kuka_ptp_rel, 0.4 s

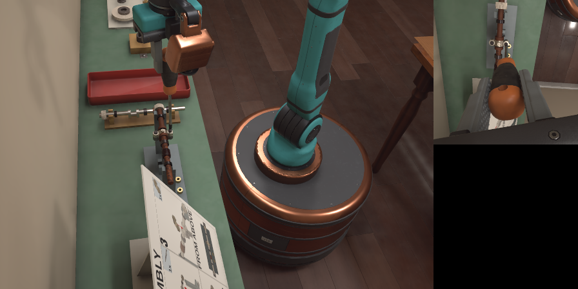R joints -22 1 75 0 104 -76, 601 215 1184, 0 0 -100, -99 -13 0, 31. Camera 783 827 1684, -29 -59 -75, -93 36 8

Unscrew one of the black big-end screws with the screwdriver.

PTP_REL {A1 -0.08, A2 -0.13, A3 0.15, A4 0.04, A5 0.09, A6 46.70}
GRIP(0.2)
